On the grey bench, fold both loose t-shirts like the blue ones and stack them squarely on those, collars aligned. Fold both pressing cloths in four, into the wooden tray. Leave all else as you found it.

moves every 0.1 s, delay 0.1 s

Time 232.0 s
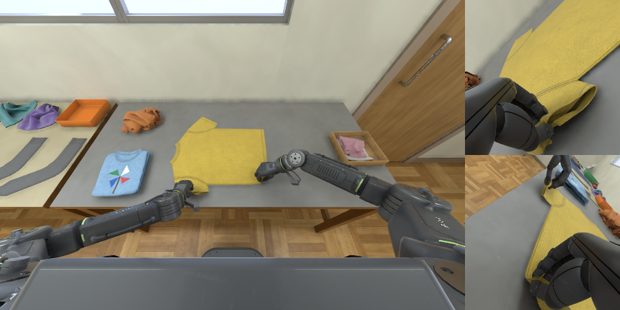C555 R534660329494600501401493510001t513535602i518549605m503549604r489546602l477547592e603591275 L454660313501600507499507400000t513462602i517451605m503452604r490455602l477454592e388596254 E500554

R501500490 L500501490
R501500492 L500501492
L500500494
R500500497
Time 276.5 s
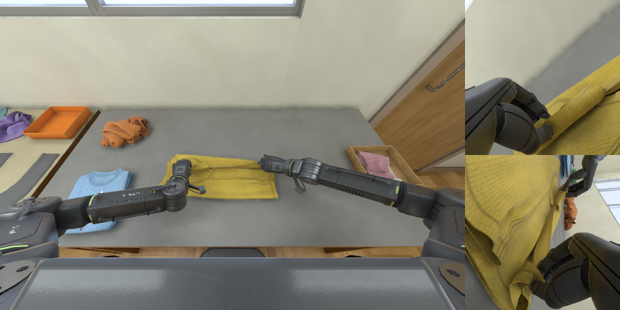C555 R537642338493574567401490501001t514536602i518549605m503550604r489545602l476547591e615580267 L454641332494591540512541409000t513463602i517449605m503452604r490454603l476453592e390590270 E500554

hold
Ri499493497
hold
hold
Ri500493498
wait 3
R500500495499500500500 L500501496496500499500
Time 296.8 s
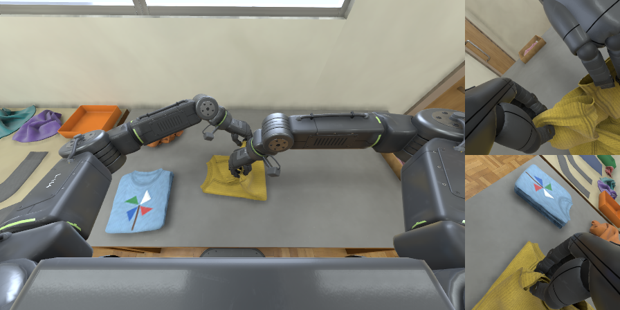C555 R508611310514599499402514511001t514534603i518549605m503548605r489544603l477545592e598556297 L510611340514599499401514502001t514464602i518450606m503450605r489456602l477454592e420574304 E500554

hold
hold
hold
hold
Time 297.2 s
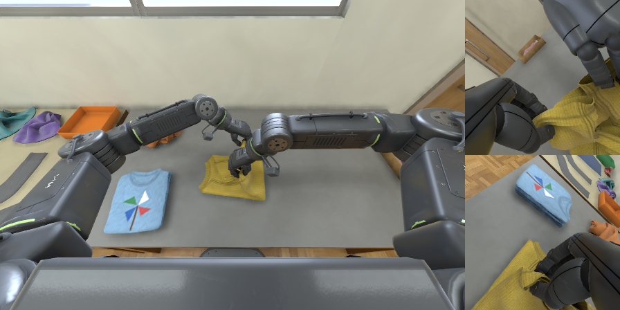C555 R507611310514599499402514511001t514534603i518549605m503548605r489544603l477545592e596556298 L509611341514599500401514502001t514464602i518450606m503450605r489456602l477454592e418574303 E500554

hold
hold
hold
R496501500500500499500 L496501500500500499500
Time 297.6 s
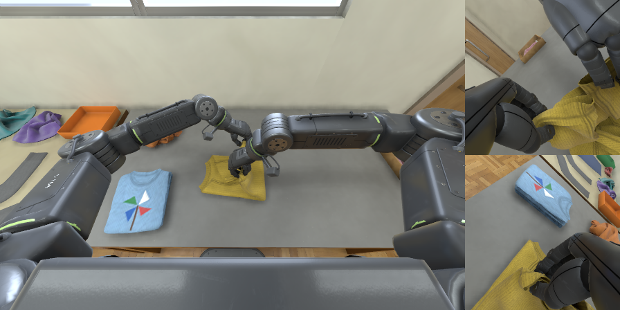C555 R507611310514599499402514511001t514534603i518549605m503548605r489544603l477545592e596556298 L509611341514599500401514502001t514464602i518450606m503450605r489456602l477454592e418574303 E500554

R493504502500500498500 L493504502500501498500
R489507504500500497500 L489507504500501497500
R486509505500501497500 L487509505500502496500
R484510506500501496500 L485511506500502496500
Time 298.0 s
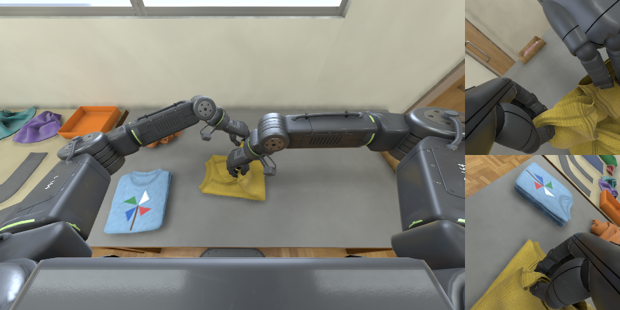C555 R505613311516599498402516511001t514534603i518549605m503548605r489544603l477545592e594556299 L508612341516599499401516503001t514464602i518450606m503450605r489456602l477454592e417575303 E500554

R483512506499501495500 L484512506500502495500
R482514507499501495500 L483514506500502495500
R482515506500501495500 L482516506500502495500
R482516506500501495500 L482518505500502494500
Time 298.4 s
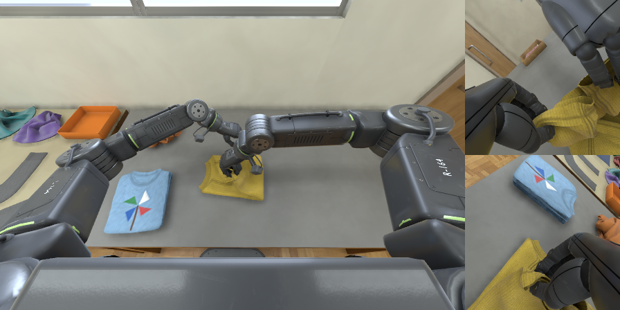C555 R499617314522598497403522512001t514534603i518549605m503548605r489544603l477545592e584558304 L502617344522598498403522505001t514464602i518450606m503450605r489456602l477454592e414580299 E500554

R482517505500501494500 L483518505500502494500
R483519503500501494500 L484520504500502494500
R484520502500500494500 L484521503500502494500
R485521502500500494500t501514494 L485521503500501494500
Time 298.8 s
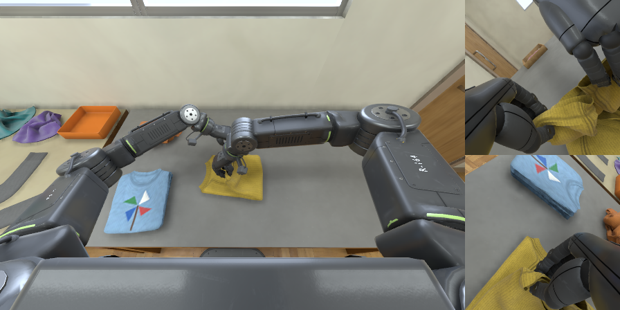C555 R494622316527596496405528513001t514534603i518549605m503548605r489544603l477545592e577560307 L498622346528596498404528507001t514464602i518449606m503450605r489456602l477454592e413583297 E500554

R486521502500501494500 L486521503500501494500
R487521502500501495500 L488521502500500495500
R488521501500501495500 L489520501500500495500
R490519501500500496500e478506503 L491519500500500496500
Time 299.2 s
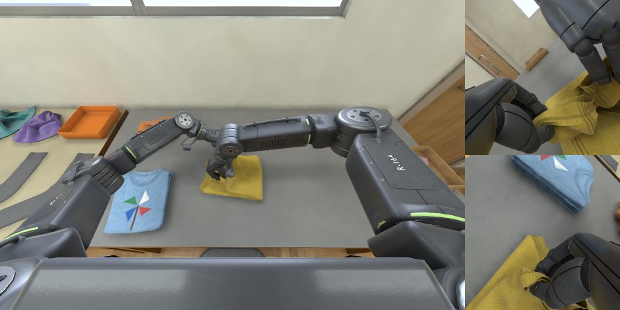C555 R489630317535594495407535513001t514534603i518549605m503548604r489544603l477545592e567564309 L493630347535594497407535508001t514464602i518449606m503450605r489456602l477454592e413589293 E500554

R492518500500500496500e481506502 L492518500500501496500
R494515499500500497500 L494515500500501497500
R495513499500501497500 L495513500500500497500
R497508499 L497507499500500498500
